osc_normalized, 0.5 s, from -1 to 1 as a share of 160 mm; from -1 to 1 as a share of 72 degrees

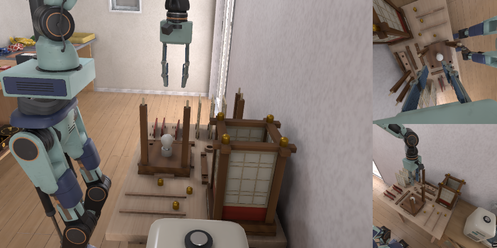R 432 -68 334, 0 -1 -100, -100 3 0, 44. Base. Camera 473 -1001 601, 0 91 -41, 100 2 4

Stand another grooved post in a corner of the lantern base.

[0.798, 0.302, -0.017, -0.001, 0.001, 0.006, 0.36, 0.000, 0.000, 0.000]
